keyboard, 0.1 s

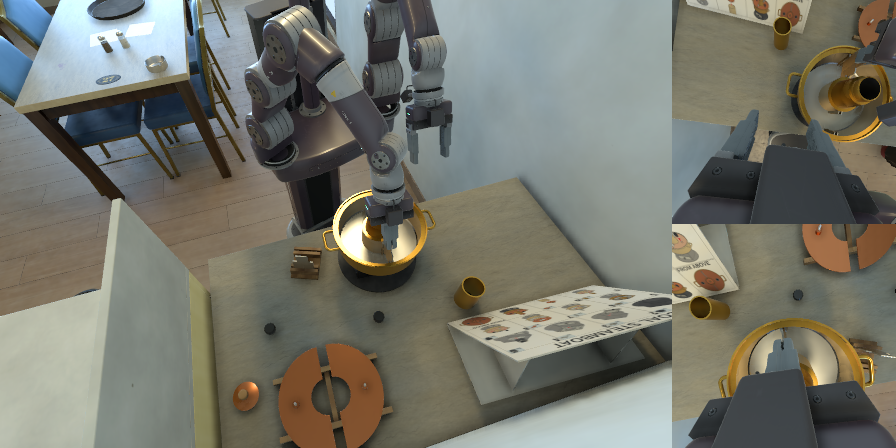R 92 670 398, 7 94 -34, -98 0 -22, 2. L 200 592 598, 11 89 -45, -97 -1 -25, 70. Base. Camera 877, -4 83 56, 100 5 0

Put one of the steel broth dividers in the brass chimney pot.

R> f3 x2
